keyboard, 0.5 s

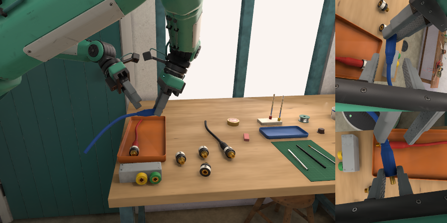R -34 260 679, -40 91 -9, -22 0 98, 21. L -97 235 688, 58 67 -47, 12 -64 -76, 44. Camera 1208, 0 36 93, 100 1 0

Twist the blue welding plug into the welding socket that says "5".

R> a2 s1 e3 x21
